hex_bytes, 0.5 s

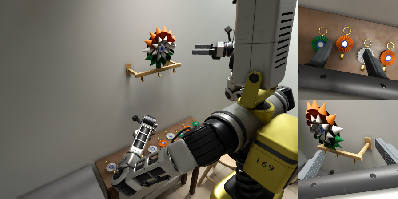R 226 208 844, -94 7 34, 34 2 94, 110. L -56 692 729, -23 91 36, 85 0 52, 68. Camera 801, -1 50 87, 100 1 0

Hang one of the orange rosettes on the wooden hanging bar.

8008008008008008000007387BAAA48976F0684624
